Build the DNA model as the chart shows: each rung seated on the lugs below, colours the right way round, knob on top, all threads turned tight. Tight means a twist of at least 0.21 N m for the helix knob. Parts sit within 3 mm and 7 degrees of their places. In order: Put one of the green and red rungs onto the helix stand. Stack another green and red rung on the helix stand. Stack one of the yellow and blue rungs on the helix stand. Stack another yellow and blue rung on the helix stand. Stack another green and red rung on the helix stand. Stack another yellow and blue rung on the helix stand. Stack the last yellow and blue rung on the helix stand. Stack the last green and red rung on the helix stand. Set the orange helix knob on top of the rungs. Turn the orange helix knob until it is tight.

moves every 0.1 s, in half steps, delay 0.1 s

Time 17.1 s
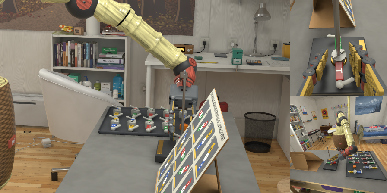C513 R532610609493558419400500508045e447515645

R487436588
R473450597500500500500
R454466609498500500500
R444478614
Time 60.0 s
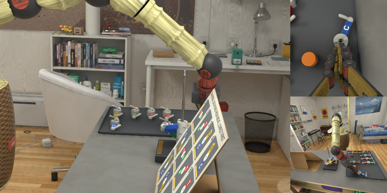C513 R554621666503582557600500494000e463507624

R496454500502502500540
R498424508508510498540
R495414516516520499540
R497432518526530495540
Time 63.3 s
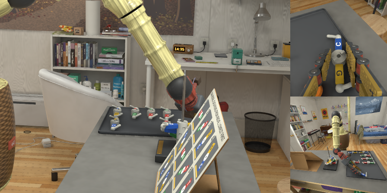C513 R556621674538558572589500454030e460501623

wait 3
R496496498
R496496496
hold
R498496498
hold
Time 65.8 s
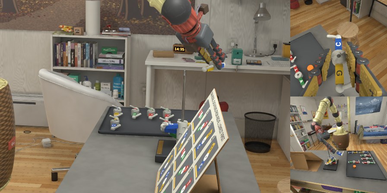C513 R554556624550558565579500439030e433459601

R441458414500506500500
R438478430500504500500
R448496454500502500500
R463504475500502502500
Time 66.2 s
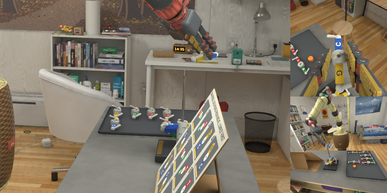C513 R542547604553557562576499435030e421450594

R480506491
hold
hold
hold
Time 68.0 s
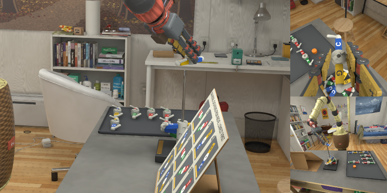C513 R531550601553558562576500435030e417448593

R486518500
R494516500
R496512500
R498510500
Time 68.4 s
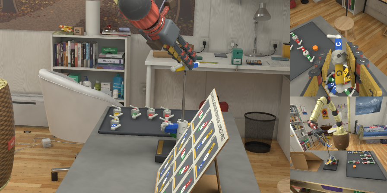C513 R530554600553558562576500435030e418449592

R498512502
R498512502
R496508502
R496502502
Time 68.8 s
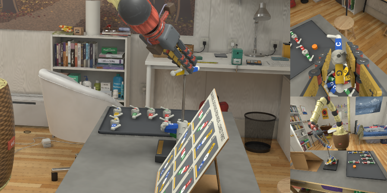C513 R530558601553558562576500435030e419450591

hold
hold
R498498500
R498502500
R498508500
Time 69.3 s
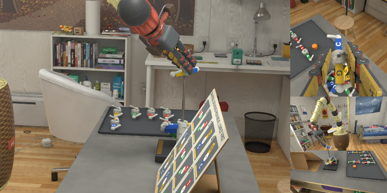C513 R530558600553558562576500435030e419450591

R498512502
R498518502
R498524502
R498542502
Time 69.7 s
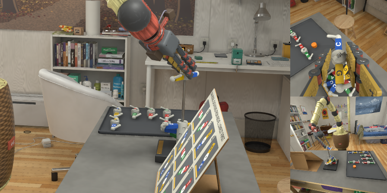C513 R530562600553558562576500435030e421452590

R498558502
R496576502
R496584500
R496584500
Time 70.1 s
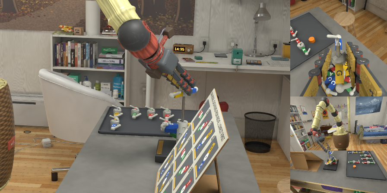C513 R530578600553558562576500435030e428461587

R496574500498500500500
R498554502
R496540502
R496526502
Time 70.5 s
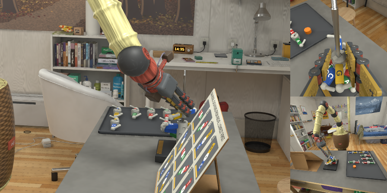C513 R530592600553558562576500435030e434469585

R496518502500500500514
hold
hold
hold
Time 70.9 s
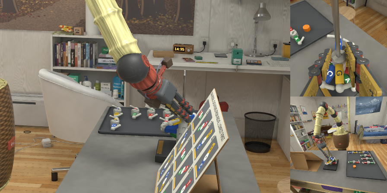C513 R530594600553558562576500435032e435471584

R498500502
hold
hold
hold
R486480490
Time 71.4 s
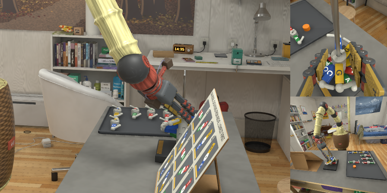C513 R530595600553558562576500435045e435471584

R477464475
R465446465
R457438465500498500500
R450436484500494500500
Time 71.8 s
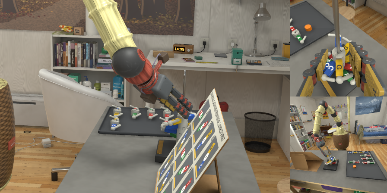C513 R524587595553558562576500435045e428463582

R445442514500490500500
R451454542500486500500
R458464565500482500500
R475480591500478502500
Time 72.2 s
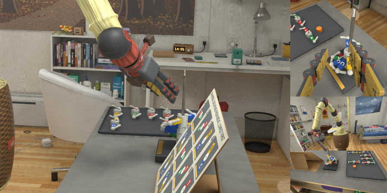C513 R514576599549558565581499441045e420455586

R488492612500474502500
R502504626502474500500
R510510628502474500500
R514516629502476500500
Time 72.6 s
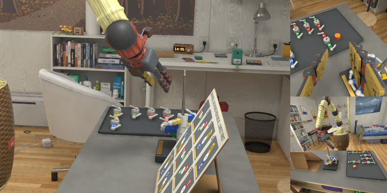C513 R513576622536558573590500456045e426456596

R516518627502476498500
R516522627502478498500
R518526627500480500500
R518530627500480500500
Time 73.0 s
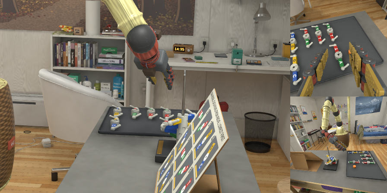C513 R517581649523558578596500472045e435462609

R518534625502480498500
R518540623502484498500
R518544621502486498500
R516550617502488498500
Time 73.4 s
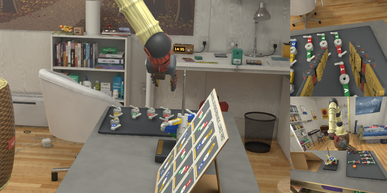C513 R521590676512558581599500485045e444472622

R516556611502490498500
R513560594500492500500
R510560572500494500500
R505550542
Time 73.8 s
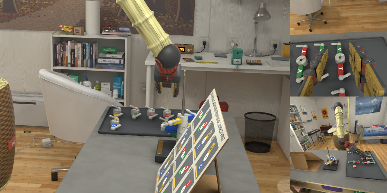C513 R525602699505558581600501494045e451486634

R501536518502500498500
R498518504
R498504500
hold
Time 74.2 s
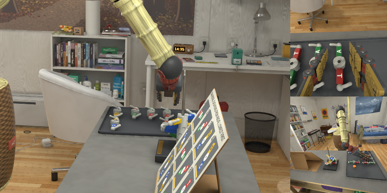C513 R525609703504557582600501495045e453490636

hold
hold
hold
R498496496
R500496496
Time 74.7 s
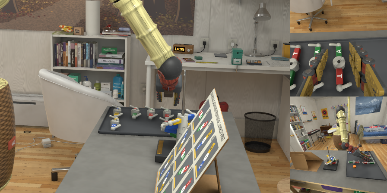C513 R526609703505557582600500494045e453491636

hold
R498496498
hold
hold
R496512502
